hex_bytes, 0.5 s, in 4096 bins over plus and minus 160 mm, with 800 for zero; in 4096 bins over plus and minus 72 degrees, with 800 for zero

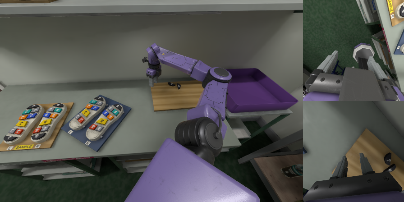R 14 483 595, -1 100 0, 59 0 81, 38. L -547 286 -93, 0 100 0, 59 0 81, 94. Base. Head -54 48. Camera 1416, 0 75 67, 100 0 0

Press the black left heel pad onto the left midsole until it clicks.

5A9CF68CA8047FE7F297B800800800800800800000800800800800800
